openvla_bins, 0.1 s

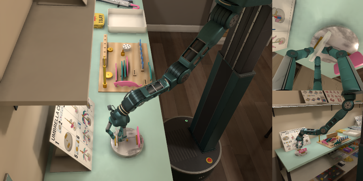R -91 228 1305, -11 85 52, 99 3 15, 24, tips 0 -21 153, 17 10 153, -17 10 152. Base. Camera 1183, 7 -69 -72

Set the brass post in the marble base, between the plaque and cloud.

128 122 124 128 128 128 46 128 128 128 129 128 128 126 129 128 128 128 128
